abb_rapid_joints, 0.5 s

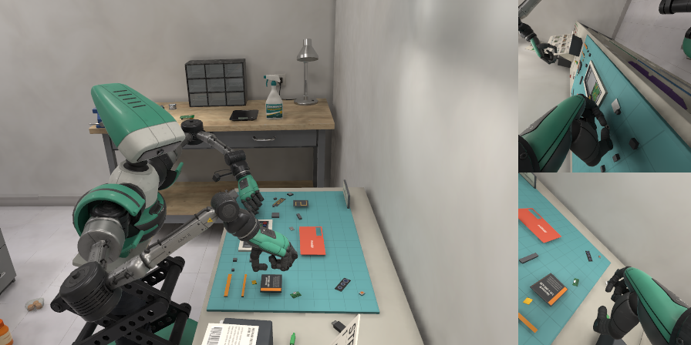R joints 95 80 -55 107 86 -79 16, 541 -358 138, 0 0 -100, 98 18 0, 16, tips 17 25 106, 17 69 107, 6 43 74, -10 40 66, -22 39 60. L joints 130 79 -115 135 93 -40 -45, 463 150 13, 50 1 -87, -1 100 1, 0, tips 17 -36 106, 19 -54 108, 6 -44 66, -10 -40 59, -21 -40 53. Torso joints 137. Base. Camera 583 -1165 752, -8 91 -40, 100 6 -4
T_ROB_R: MoveAbsJ [95.4,79.8,-54.6,106.6,85.7,-79.1,15.7], vmax, fine, tool0;
T_ROB_R: g_MoveTo 16.2;
T_ROB_R: Set_thumb [16.9,25.1,106.0];
T_ROB_R: Set_index [17.1,69.0,107.4];
T_ROB_R: Set_middle [6.1,43.5,74.3];
T_ROB_R: Set_ring [-9.9,40.0,65.7];
T_ROB_R: Set_little [-21.6,38.8,60.0];
T_ROB_L: MoveAbsJ [130.2,79.4,-115.4,135.4,93.0,-40.0,-45.3], vmax, fine, tool0;
T_ROB_L: g_MoveTo 0.0;
T_ROB_L: Set_thumb [17.5,-35.6,106.3];
T_ROB_L: Set_index [18.8,-54.0,108.0];
T_ROB_L: Set_middle [6.4,-43.5,66.2];
T_ROB_L: Set_ring [-9.7,-40.2,59.0];
T_ROB_L: Set_little [-21.1,-39.7,53.3];
Set_torso [136.7];
Set_base [0.0,0.0,0.0];

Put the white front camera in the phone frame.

T_ROB_R: g_MoveTo 15.9;
T_ROB_R: Set_thumb [16.8,24.9,106.1];
T_ROB_R: Set_index [17.1,69.1,107.3];
T_ROB_R: Set_middle [6.0,43.6,74.9];
T_ROB_R: Set_ring [-9.4,40.0,65.8];
T_ROB_R: Set_little [-21.4,38.8,60.1];
T_ROB_L: MoveAbsJ [132.2,75.6,-112.6,132.5,94.0,-46.6,-26.2], vmax, fine, tool0;
T_ROB_L: Set_thumb [17.6,-40.7,103.7];
T_ROB_L: Set_index [19.8,-48.4,104.9];
T_ROB_L: Set_middle [6.4,-45.5,62.7];
T_ROB_L: Set_ring [-10.6,-42.0,56.2];
T_ROB_L: Set_little [-21.1,-40.7,51.3];
